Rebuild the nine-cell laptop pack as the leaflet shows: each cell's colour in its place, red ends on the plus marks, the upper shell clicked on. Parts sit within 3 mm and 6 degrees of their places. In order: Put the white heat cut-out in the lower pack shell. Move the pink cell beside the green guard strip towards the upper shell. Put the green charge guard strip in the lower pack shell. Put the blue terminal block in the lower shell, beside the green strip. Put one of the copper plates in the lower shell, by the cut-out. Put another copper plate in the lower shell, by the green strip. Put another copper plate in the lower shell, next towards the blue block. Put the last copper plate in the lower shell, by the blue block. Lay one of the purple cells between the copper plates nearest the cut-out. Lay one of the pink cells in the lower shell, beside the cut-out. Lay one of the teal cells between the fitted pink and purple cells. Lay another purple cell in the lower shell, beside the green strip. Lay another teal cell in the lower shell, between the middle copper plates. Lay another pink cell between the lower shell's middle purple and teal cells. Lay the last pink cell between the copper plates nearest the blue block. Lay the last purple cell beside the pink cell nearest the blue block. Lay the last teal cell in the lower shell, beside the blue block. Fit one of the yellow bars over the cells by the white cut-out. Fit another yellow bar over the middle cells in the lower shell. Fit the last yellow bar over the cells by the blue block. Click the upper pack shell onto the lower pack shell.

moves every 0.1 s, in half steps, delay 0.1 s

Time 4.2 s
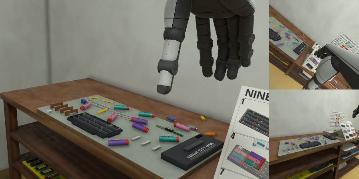C516 R523527371501600500565500576137t521485675i530648677m506649678r482650673l460647646e409445310

hold
B501503500
B505509500
B511519500
B517528500
B521537500
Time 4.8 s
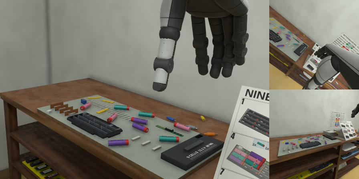C516 R521527376501600500565499576137t521484675i530648677m506649678r482650673l460647646e408445314

B524543499
B528549499
B531554500
B533557500
B533558499
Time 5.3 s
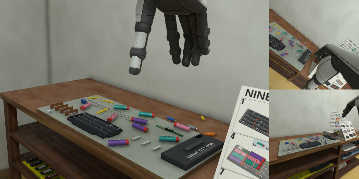C516 R511527405501600500565499576137t521484675i530648677m506649678r482650673l460647646e398445340

B533558499
B533558500
B531554500
B527549500
B524543499
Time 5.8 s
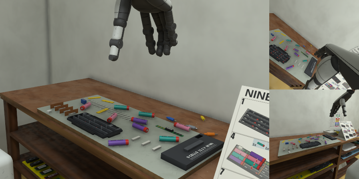C516 R499527438501600500565500576137t521484675i530648677m506649678r482650673l460647646e386445374

B520536499
B516527500
B511519500
B506510500
hold
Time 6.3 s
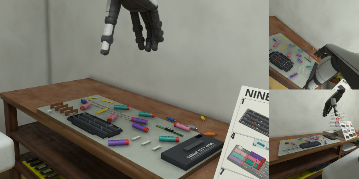C516 R493527455501600499565500576137t521484675i530648677m506649678r482650673l460647646e379445393

hold
hold
hold
hold
R500502500
R500512500e500514500
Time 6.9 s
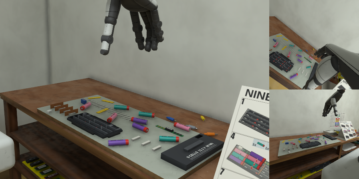C516 R493527455501600500565500576137t521484675i530648677m506649678r482650673l460647646e379445394

R499526498e500528500
R499538498e500538500
R500546500e500540500
R500552500e503542501
R500544500e500540500
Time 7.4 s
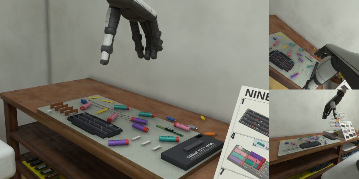C516 R493535455501600500565500576137t521484675i530648677m506649678r482650673l460647646e379452394

R499540498e500540500
R499538498e500540500
R499540498e500540500
R500538500e500542500
R500540500e500542500
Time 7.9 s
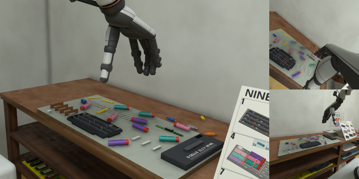C516 R493547455501600500565500576137t521484675i530648677m506649678r482650673l460647646e379463394

R500540500e500542500
R499540498e500540500
R499540498e500542500
R500540500e500542500
R500538500e500542500
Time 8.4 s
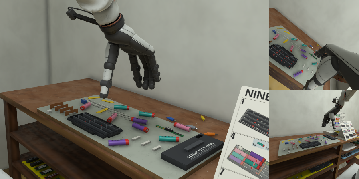C516 R493558455501600500565500576137t521484675i530648677m506649678r482650673l460647646e379474394

R500530500e497542499
R499518498e497534499
hold
R500500500
hold
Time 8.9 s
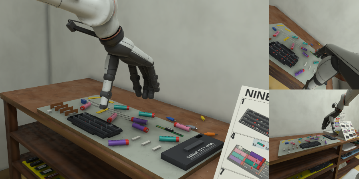C516 R493565454501600500565500576137t521484675i530648677m506649678r482650673l460647646e379483394

hold
hold
hold
Ri498500500m500486500r500495501
Ri495500500m500451489r500467498l502482507
Ri493500499m502423457r502419471l506440504
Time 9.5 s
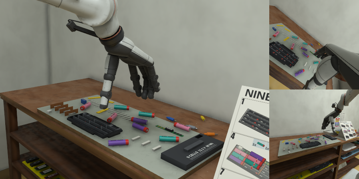C516 R493565455501600500565500576137t521485675i529648677m506640678r482646673l460646646e379483394

Ri494500499m503433436r503418436l510413472
Rm504466448r503450428l508433436
Rr501487453l503471440
Rm500498490r501499483l500498467
Rm500500493r500501495l501500494
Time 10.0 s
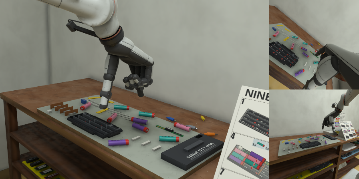C516 R493565455501600500565500576100t521484675i522648676m509562612r485557597l469554591e379483394

Rr500501498l501500497
Rl501501498
Rl500501498
Rl500501499
hold
R492502506500496500500t500505501i500488502
R480506519500486500500t500510501i500482502
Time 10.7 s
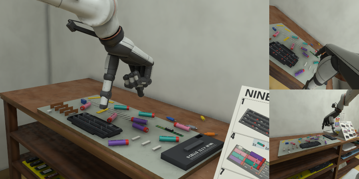C516 R493565455501600500565500576100t521484675i522648676m509562605r486557594l469555585e379483394

R463514534500474500500t500512501i500483501
R445522551500462500500t500513500i500487500
R434524561500454500500t500512500i500487500
R431524565501452502500t500513500i500486500
R433524564503452501500t500513500i500487496
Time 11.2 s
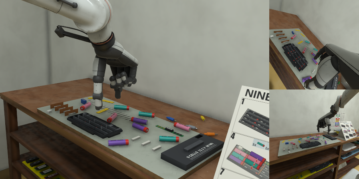C516 R480569467502600499538500593067t522504676i522621678m509562605r486557594l469555585e380483393

R431526565503452501500t500512500i500488487
R430526565502452504500t500510499i501488479
R431526565502452504500t500509494i502489484
R431526565504452503500t500510487i502490492
R431526565503452501500t500509485i501490499
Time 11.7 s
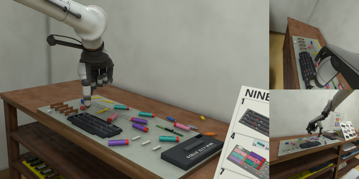C516 R462577485502600499493501600038t522522673i523599657m509562605r486557594l469555585e387482395

R431526565501452502500t500505490i501495500
R431524565502452504500t502507490i501495500
R431524565502452504500t502511494i500496500
R431526565504452503500
R433526564504452503500t501508499
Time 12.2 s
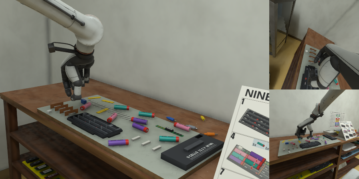C516 R443583503502600499450501587018t524537655i525590657m509562605r486557594l469555585e397482405

R431526565501452502500
R433526564501454502500
R433524564504454503500t500502500
R440522556504458503500
R457516539501468502500t500498499i500499499l501500499
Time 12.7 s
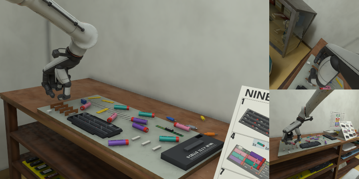C516 R425590520501600501418501557012t524543655i525589657m509562605r486557594l469555585e405486422

R477508520501482502500t500502498i501496498m500500498r500500498l501500498
R490502507t500501500i500499500m500500501r500499500l500500499
R498498501i500501500m500500501
Rr500500501l500500501
hold
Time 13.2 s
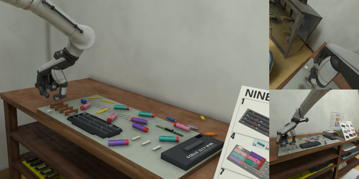C516 R420592525501600501412500547010t524544655i525589656m509562605r486557594l469555584e407489429

hold
hold
R500498496
R502498495
hold
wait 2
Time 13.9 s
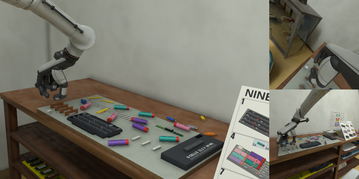C516 R420592524501600501412500547010t524544655i525589656m509562606r486557594l469555585e407489429

R491518486
R485538478500502500500
R489548483
R496542493
R498532496
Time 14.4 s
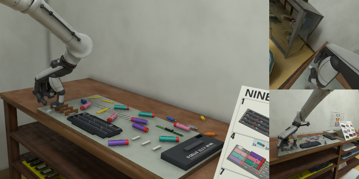C516 R418600522501600501412500548010t524544655i525589656m509562606r486557594l469555585e407489429

R498522496500500500500
R501510497
hold
hold
hold
Rt500505500i500496501
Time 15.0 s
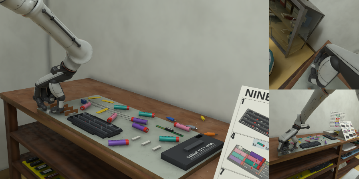C516 R418605522501600500412500548010t524544655i525589656m509562606r486557594l469555585e408490431

hold
Rt500505500i500495500
Rt500503500i501494500
Rt500502500i501494500
Rt500502500i501494500
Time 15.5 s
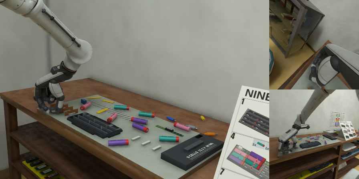C516 R418605522501600501412500548001t524550655i526583657m509562605r486557594l469555585e408490431

Rt500503500i501494500
Rt500504500i501494500
Rt500501498i500498498m500500499r500500499l501500499
Rt500503497i500497496m500500496r500501496l501501497
R501498497t501503497m500499495r500500496l501501496
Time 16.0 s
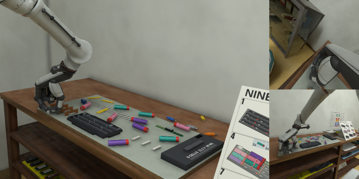C516 R418604522501600501412500548000t524551655i526579657m509562605r486557594l470555584e408490431

R499492498t501506498i501495498m500500495r500500496l501501496
R499484498t501507498i501494498m500500495r500500496l501501496
R499476498
R501468497m500500496r500501496l500501497
R501460497m500500496r500501496l500501497
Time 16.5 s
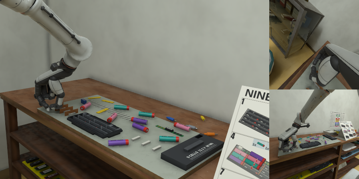C516 R418601522501600501412500548000t524551655i526579657m509562597r486557587l470557578e407489429

R505458497498508501500
R516464497498522501500m500500496r500501496l500501497
R530472494498542501500
R544480490498560501500m500501497r500501497l500501497
R551486486501570502500m500502498r499502498
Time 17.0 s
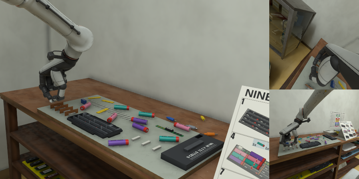C516 R423592521500600499425501566000t524551655i526579657m509562591r486559582l469559574e405487423

R553494485500574500500
R556498486500574500500
R556498486500576500500
R552498488500572500500
R546498489501566497500
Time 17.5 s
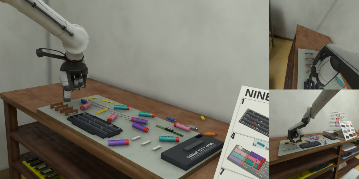C516 R437591518496600499484500599000t524551655i526579657m509564590r485560580l469560572e399483410

R543500488501560497500
R539500490501556497500
R536500491499550498500
R531500491499544498500
R530500492501540497500
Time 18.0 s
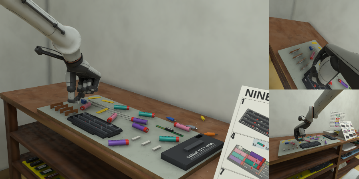C516 R448591516495600502536500593000t524551655i526579657m509564590r485560580l469560572e395482404

R528504493501538497500
R526512494499536498500
R525520492499536498500
R523524493499532498500
R517520494499524498500
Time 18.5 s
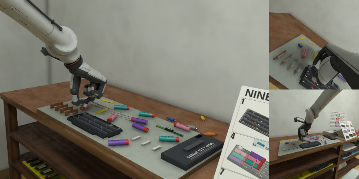C516 R455594514495600504566500575000t524551655i526579657m509564590r485560580l469560572e394482404

R510514497498514496500
R504508498499506498500
hold
hold
hold
R499510498502500499500
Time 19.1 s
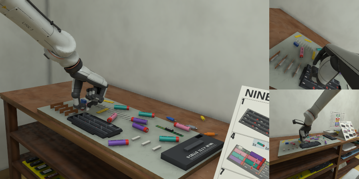C516 R457597514496600505573500568000t524551655i526579657m509564590r485560580l469560572e395482406

R499520498503500501500
R499520498
R499514498
R499508498
R499506498
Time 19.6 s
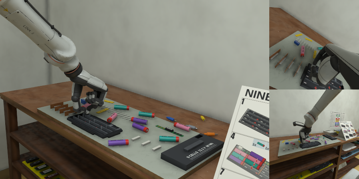C516 R457601514496600506573499568000t524551655i526579657m509564590r485560580l469560572e396483408

R504502498
R505502497
R506502499
R506502499
hold
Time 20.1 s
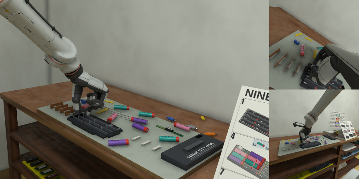C516 R458602514496600506573499568000t524551655i526579657m509564590r485560580l469560572e397483409

hold
R499498498
R496498497
hold
hold
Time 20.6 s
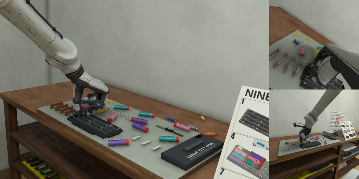C516 R458602514496600505573499568000t524551655i526579657m509564590r485560580l469560572e397483409

R500500500
hold
hold
R499498498t501505497i501496498m500500499r500501499
Rt500502499i500499499m500500499
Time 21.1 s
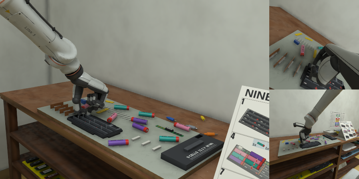C516 R458602514496600506573499568000t524551655i526579657m509564590r485560580l469560572e397483409

Rt500499500i500501500m500500501r500499500
Rt500498500i500501500m500500501r500499500
Rt500497500i500502500
Rt500494500i499507500m500499505r500499502l500499502
Rt500494500i499509500m500499508r500498509l501497508
